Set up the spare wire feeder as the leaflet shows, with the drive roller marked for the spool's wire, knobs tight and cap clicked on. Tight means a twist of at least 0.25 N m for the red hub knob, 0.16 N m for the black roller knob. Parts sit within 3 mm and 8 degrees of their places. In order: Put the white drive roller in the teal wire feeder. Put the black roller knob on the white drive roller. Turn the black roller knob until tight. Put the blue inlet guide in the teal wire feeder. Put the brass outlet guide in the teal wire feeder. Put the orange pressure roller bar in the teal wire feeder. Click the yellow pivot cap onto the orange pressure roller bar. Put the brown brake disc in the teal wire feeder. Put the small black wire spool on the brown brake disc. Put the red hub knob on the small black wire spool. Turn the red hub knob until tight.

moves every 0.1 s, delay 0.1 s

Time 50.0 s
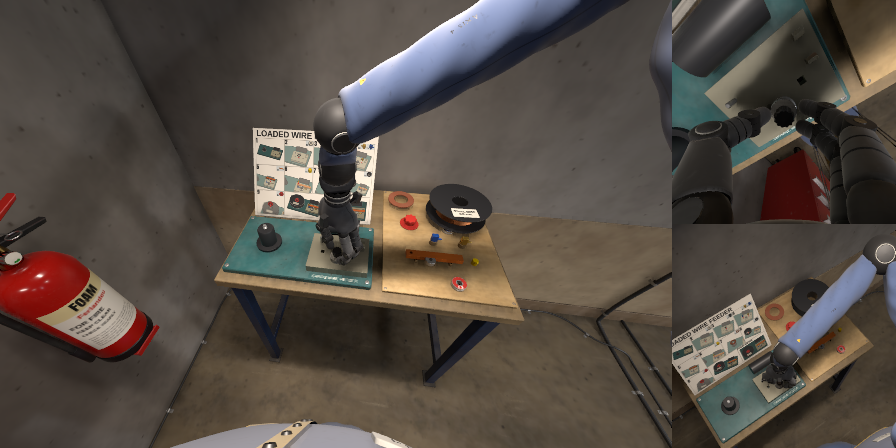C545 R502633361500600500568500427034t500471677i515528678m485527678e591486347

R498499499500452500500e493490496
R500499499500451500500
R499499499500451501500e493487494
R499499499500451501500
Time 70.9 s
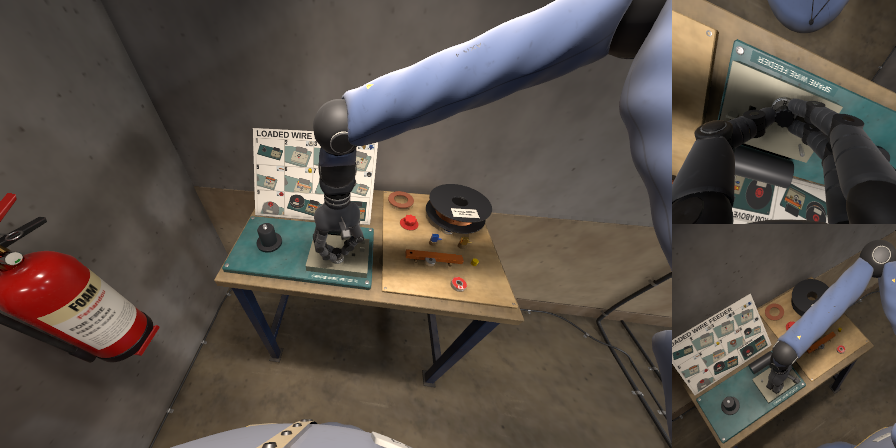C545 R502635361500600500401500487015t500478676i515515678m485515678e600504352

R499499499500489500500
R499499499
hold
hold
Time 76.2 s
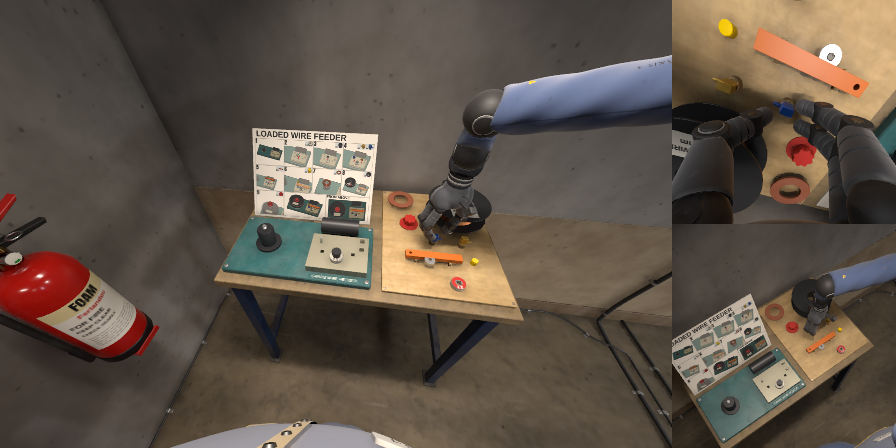C545 R580639383500600500402500480028t500474677i515524678m485524678e656509319

R499503499
hold
hold
Rt500504500i500496500m500496500
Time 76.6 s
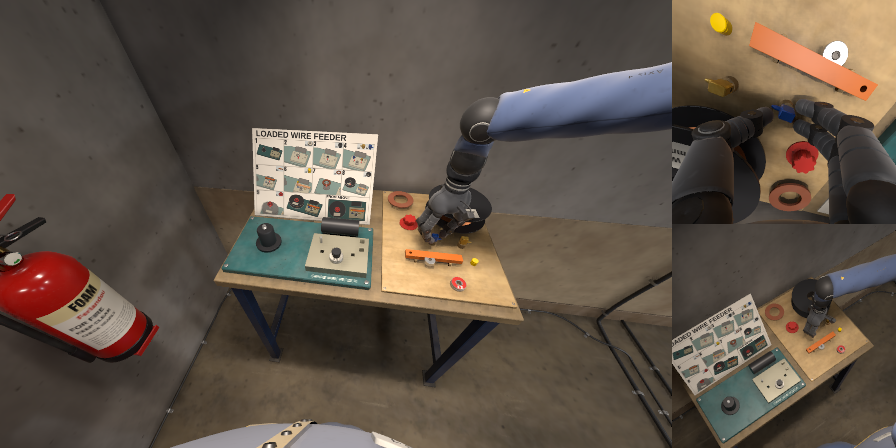C545 R580642383500600500402500480028t500474677i515524678m485524678e656511320

Rt500505500m500495500
Rt500505500i500496500m500495500
Rt500505500i500496500m500495500
Rt500505500i500496500m500495500
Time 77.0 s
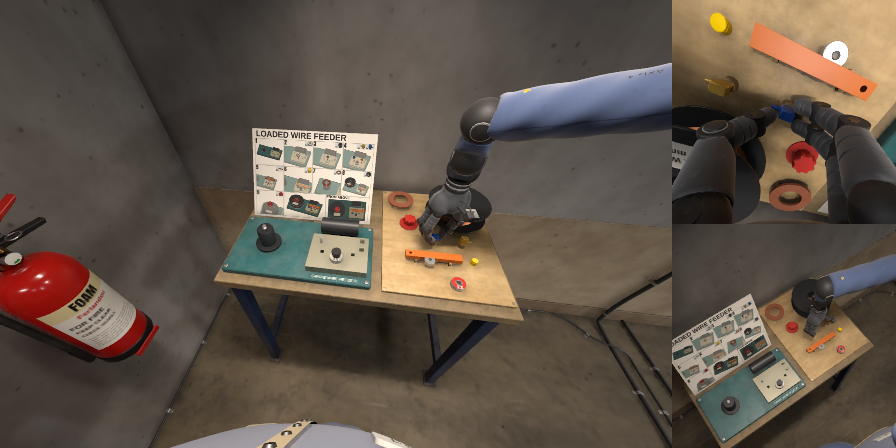C545 R580642383500600500402500480019t500479677i515521678m485520678e656511320

Rt500505500i500496500m500495500
Rt500500499i500496500m500499500
Rt500499499i500495500
Ri500495500
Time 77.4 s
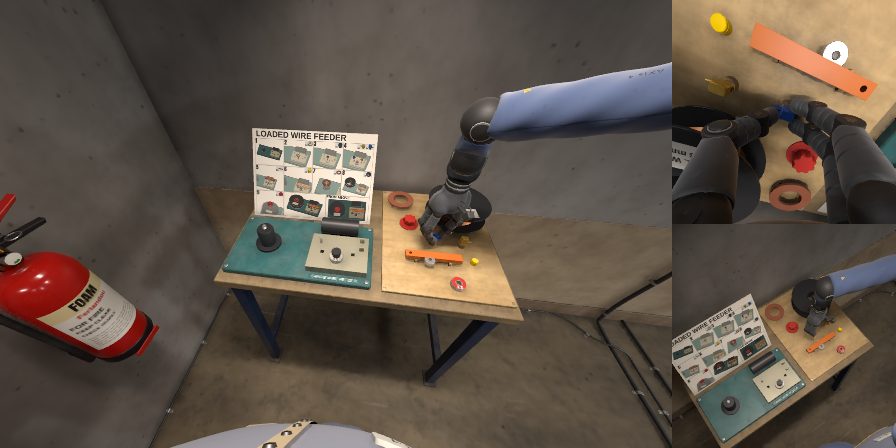C545 R580642383500600500402500480013t500482677i515517678m485517679e656511320

Ri500495500
Ri500494499
Ri500494499
Ri500499499m500498499
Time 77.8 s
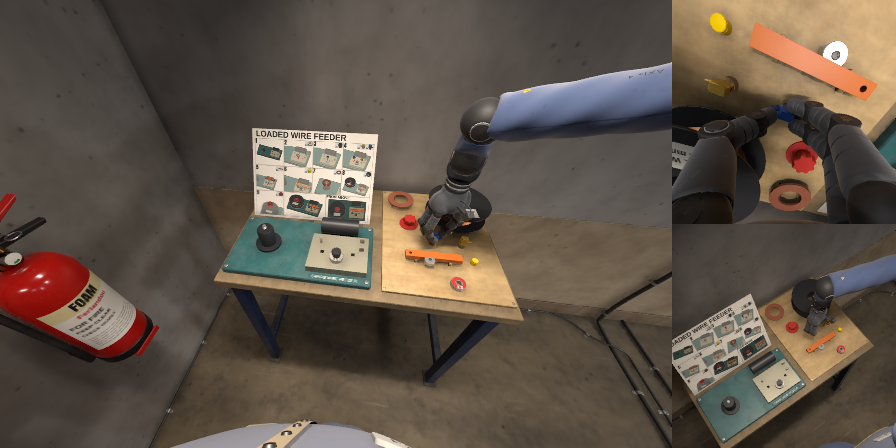C545 R580642383500600500402500480012t500480676i515512679m485517679e656511320

Rt500505498i500497498m500495498
Rt500510497i500494498m500492497
Rt500510496i500494497m500492497
Rt500507498i500496499m500493498
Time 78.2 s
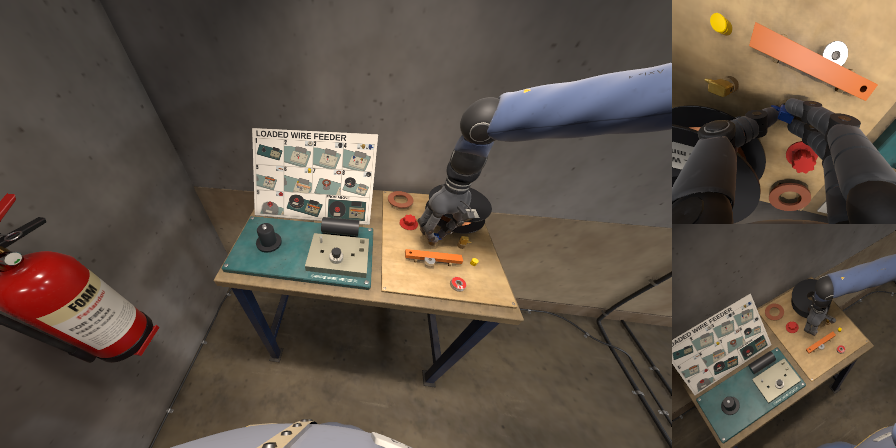C545 R580642383500600500402500480010t500481676i515511678m485516678e656511320

hold
R498497499
R498490499m500492497
R498481499e499490496
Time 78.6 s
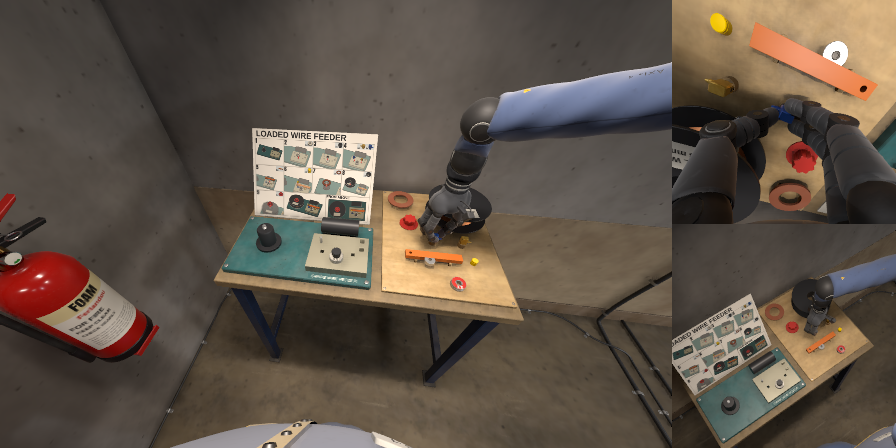C545 R580642383500600500402500480009t500482676i515510678m485516678e656511320

R494474499e497485496
R486472498
R468475496500499500500
R451480493500497499500e473487520
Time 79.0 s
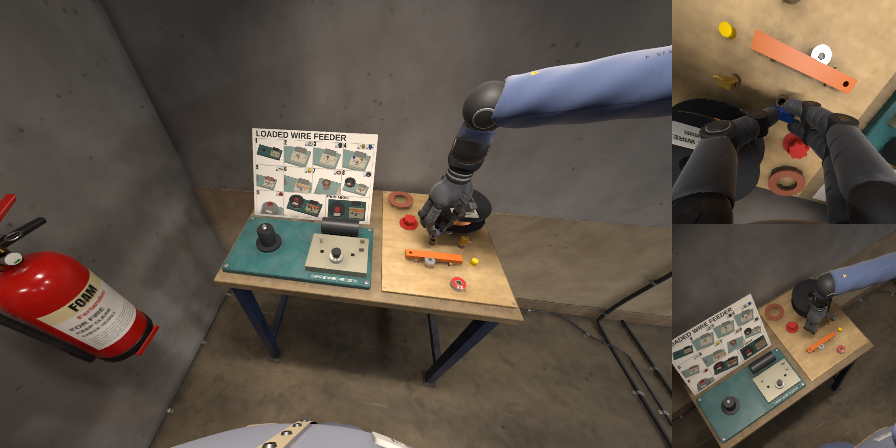C545 R577632383500600501402500480009t500482676i515510678m485516678e654505318

R441485491500497499500e466488526
R439488490499497500500e465491526
R439490489499497501500t500507497e463495526
R439492488500497501500e462495525
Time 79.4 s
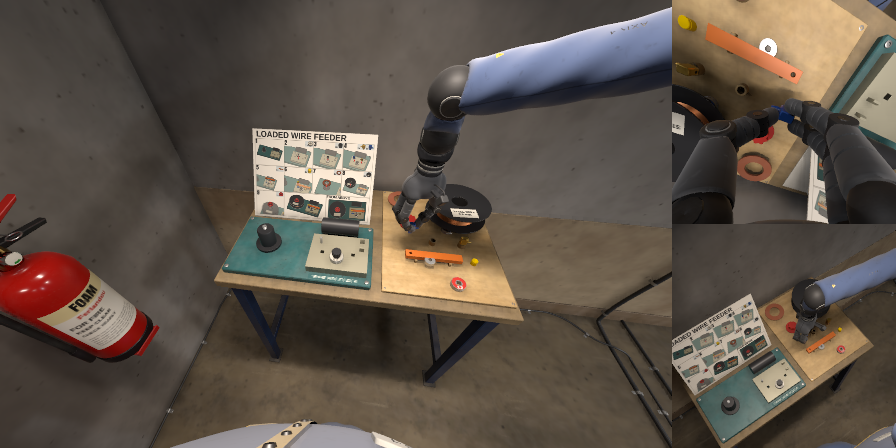C545 R555626380501600501403501476009t500482676i515510678m485516678e641499328

R440494488500498500500e460496525
R439494488500498500500e458498525
R438495488500497501500e456500524
R439495488500497501500e456497521
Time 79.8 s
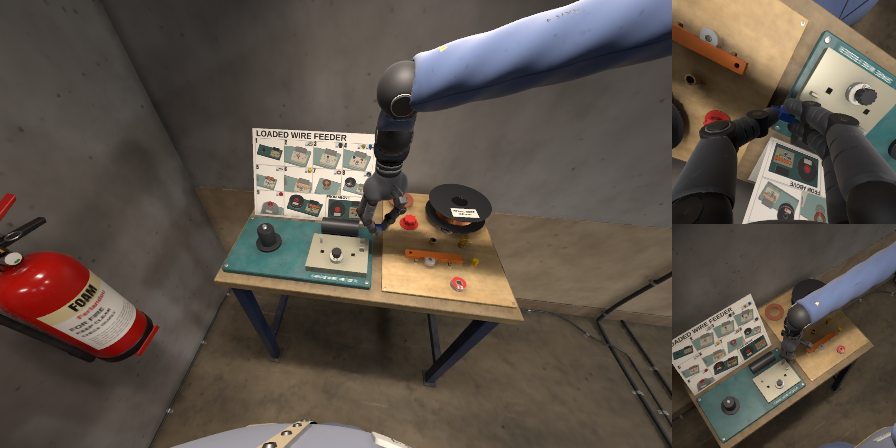C545 R532623376501600500404501473008t500482676i515510678m485516678e622496339

R440496487500497501500
R440498487500497500500
R447506489
R459515491500498501500e466513516
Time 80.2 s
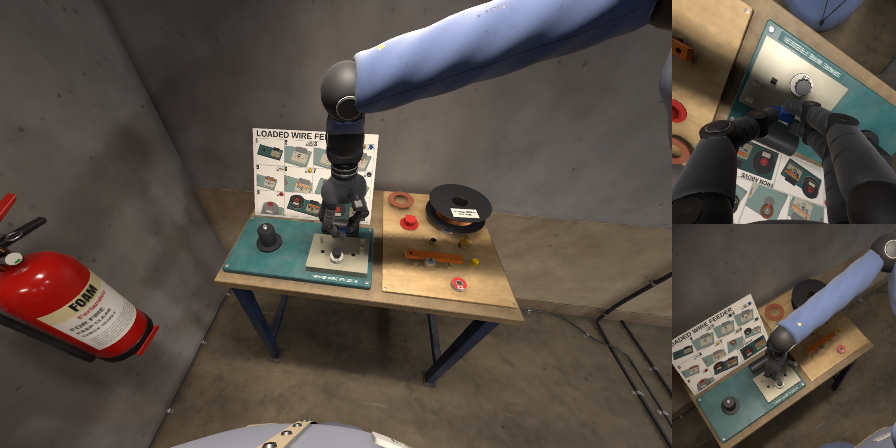C545 R507622371500600501405501469008t500482676i515510678m485516678e601495348

R476518495t500507497i500496498m500491497e481514511
R490516498t500509497i500495498m500490497e493512507
R497511499t500510496m500489496
R500505498t500506498i500498499m500492497
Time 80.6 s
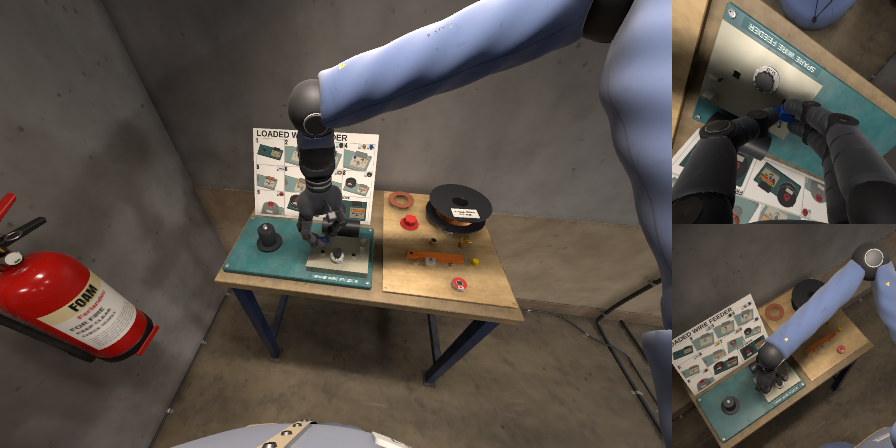C545 R492629368500600500406500467008t500482676i515509677m485516678e590499353

R500501499
R499500499
hold
hold
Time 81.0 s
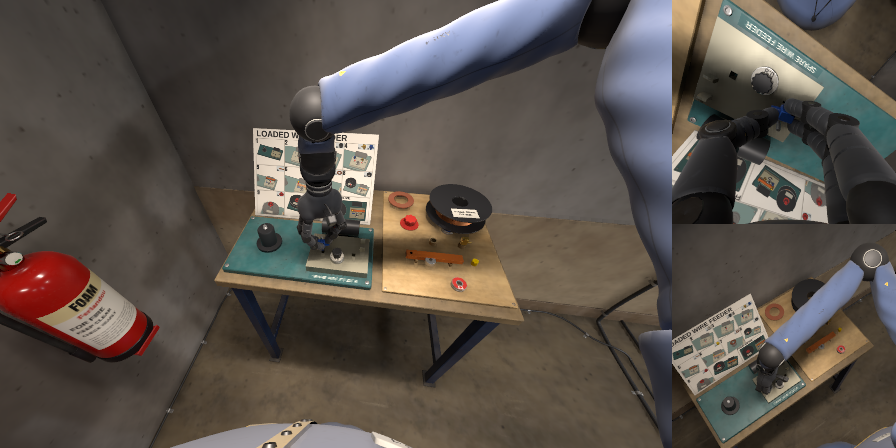C545 R492631368500600500406500467008t500482676i515510677m485516678e590501354

hold
R500502500501506500500
R501504500502511501500
R501503500502510501500
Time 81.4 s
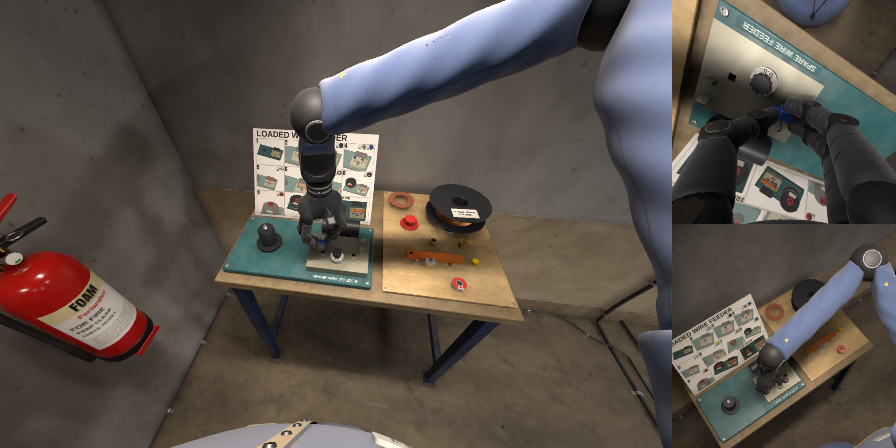C545 R492631368500600501405500470008t500482676i515510677m485516678e590501354

R500501500502506501500
R499501499
hold
hold
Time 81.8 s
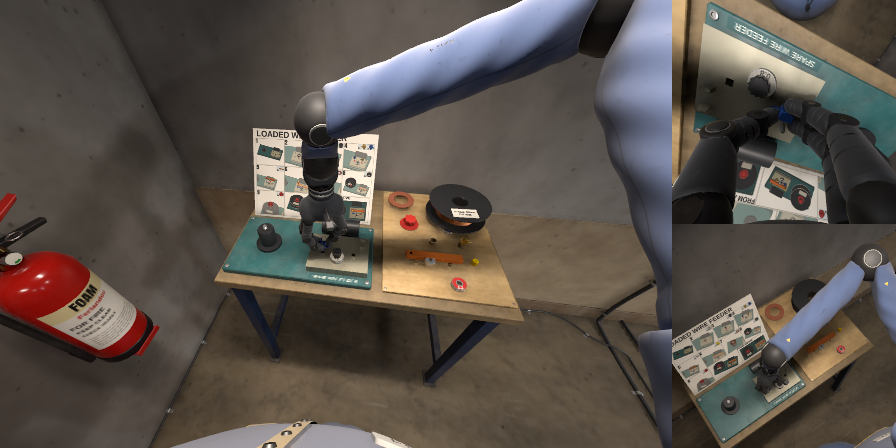C545 R493633368498600504402499480008t500482676i515510677m485516678e592503354

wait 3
R499500498
R499501498501501500500
R499501499
R499501500
R499502501
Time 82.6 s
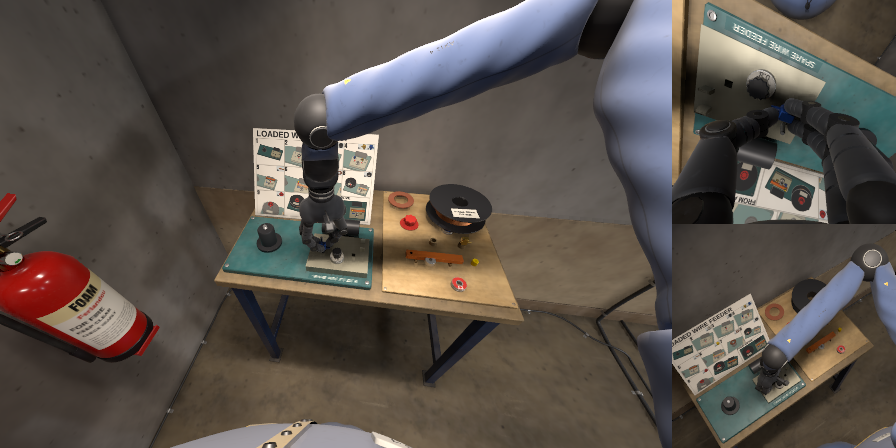C545 R493633368498600504402499481008t500482676i515510677m485516678e592504354

R499502500
R499503499
R499503499
R499504499
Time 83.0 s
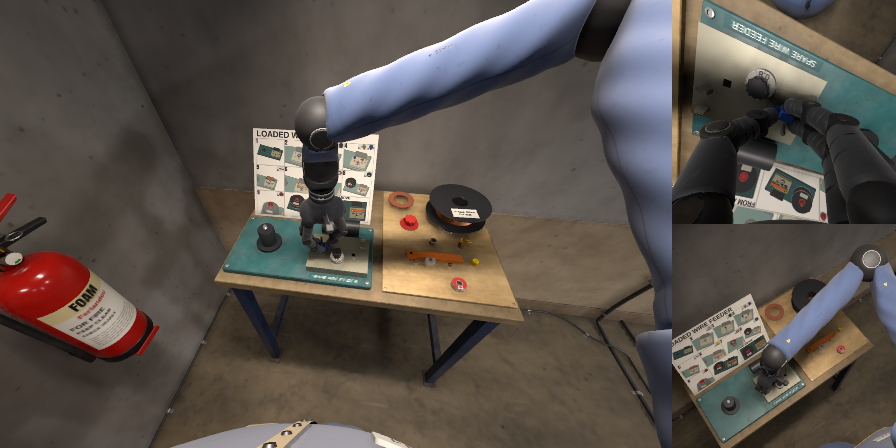C545 R493635368498600504402499480008t500482676i515510677m485516678e592505355

R499504499
R499505499
R499503499
hold
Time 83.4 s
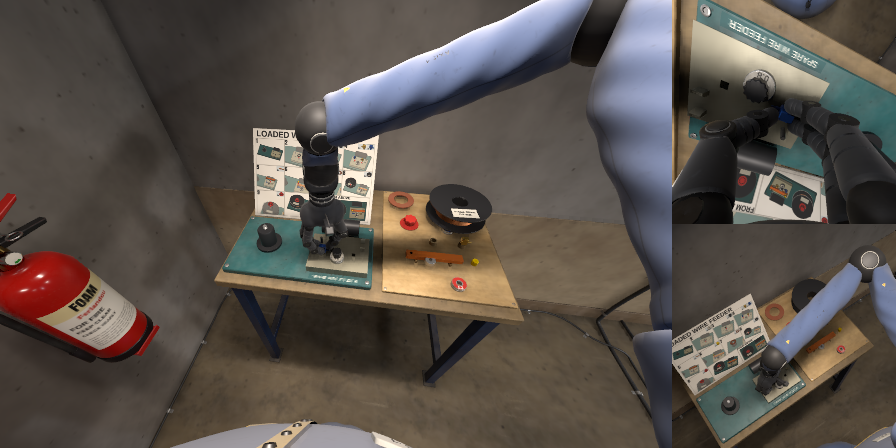C545 R493637368498600504402499480008t500482676i515510677m485516678e592506355

R499500500t500507497i500498500m500491496
Ri500499500
hold
Rt500504499m500495499
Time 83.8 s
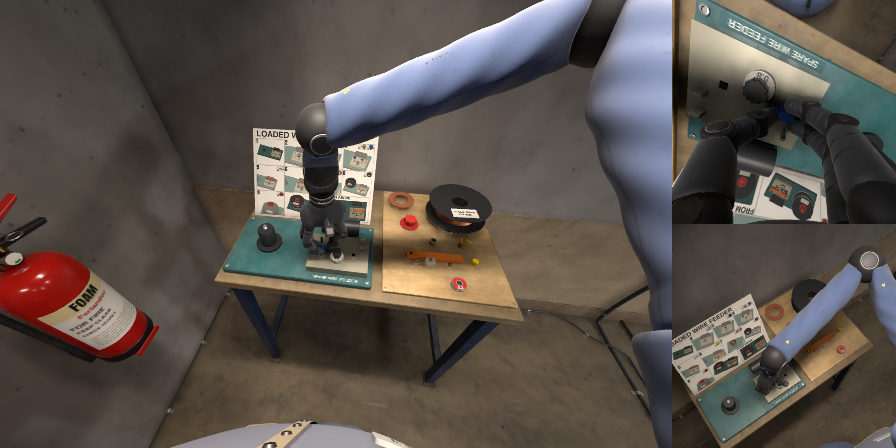C545 R493637368498600504402499480008t500482676i515510678m485516678e592507356

Rt500500501i500500499m500500501
Rt500498500i500502500m500501500
Rt500497500i500503500m500502500
Rt500496499i500504500m500504499
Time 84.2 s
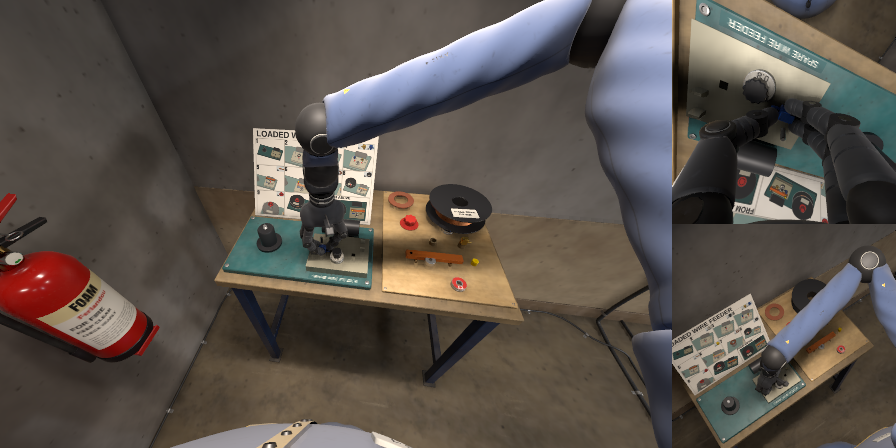C545 R493637368498600504402499480010t500481676i515510677m485517679e592507356

Rt500495500i500510500m500505499
Rt500495501i500512501
Rt500498501m500502500
Rt500501500i500504500
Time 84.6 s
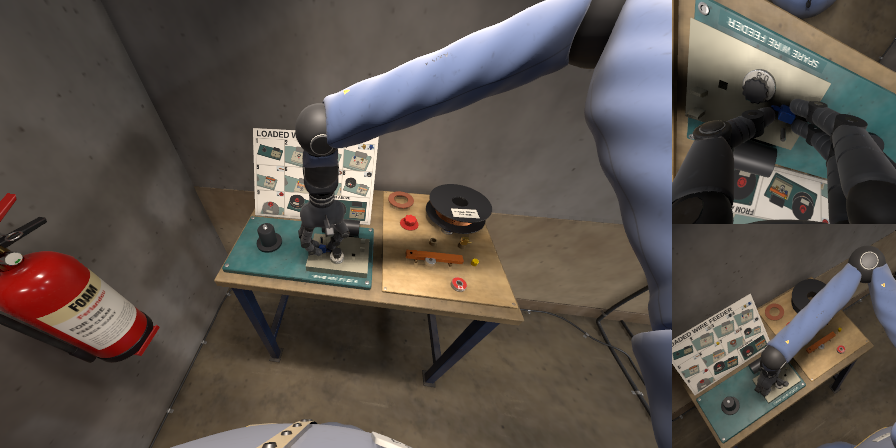C545 R493638368498600504402499480022t500476676i515519677m485522678e592507356

Ri500500501
Rt500501500i500499500
R499499499
hold
R499494499
R499485499e500490496
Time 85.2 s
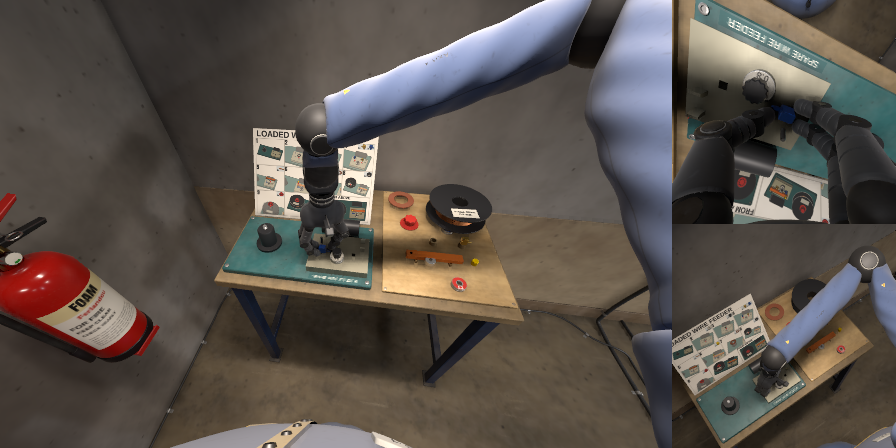C545 R493638368498600504402499480024t500476676i515522678m485522678e592507356

R503476499500501499500e506485493
R511470500500503500500e516482488
R527473502500506501500e533486484
R546482504499510501500e550494481
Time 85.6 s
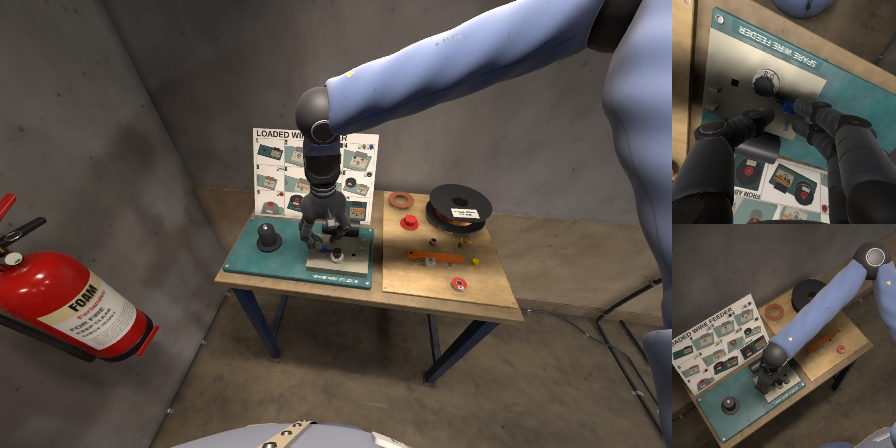C545 R494631368499600504402500482024t500476676i515522678m485522678e595500352

R558493505499512502500e560503478
R562500506500512502500e562507475
R562502506500512501500e559509473
R561502505499512501500e557510471
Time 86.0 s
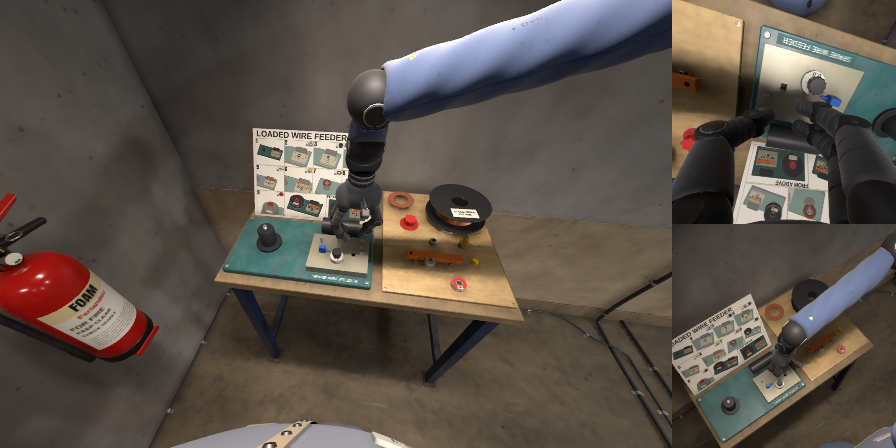C545 R518625371496600505400496498024t500476676i515522678m485522678e618499343

R561501505499512501500t500502500i500499500m500499500e556511468
R562501505500512501500t500505499i500496499m500497499e552511466
R562502505500512501500t500501500i500499500m500499500e550512464
R562501505499512501500t500499500e547512463
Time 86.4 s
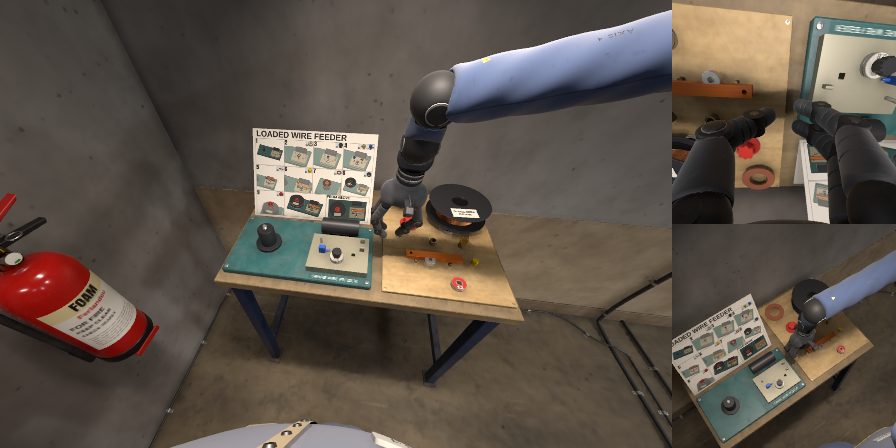C545 R541626373494600504401494514022t500478676i515522678m485522678e642503329

R561502506499512501500e544513462
R561502506500512501500i500501500e540514462
R562501505500512500500e537514462
R562501505499512500500e534513462
